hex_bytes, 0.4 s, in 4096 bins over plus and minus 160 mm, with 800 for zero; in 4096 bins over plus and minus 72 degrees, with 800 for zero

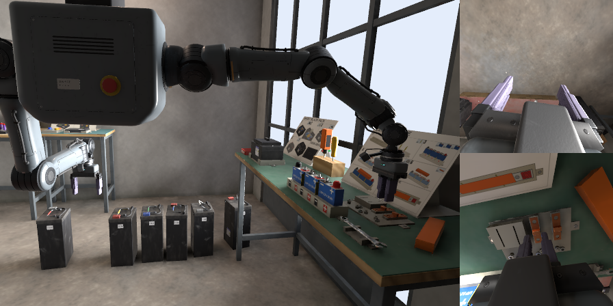R 525 292 869, 0 100 0, 20 0 -98, 23. L -629 424 1188, 0 100 0, 100 0 6, 94. Base. Camera 1175, 1 19 98, 100 -3 0

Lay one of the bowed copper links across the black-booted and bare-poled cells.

80F7F5900800800800C26800800800800800800000800800800
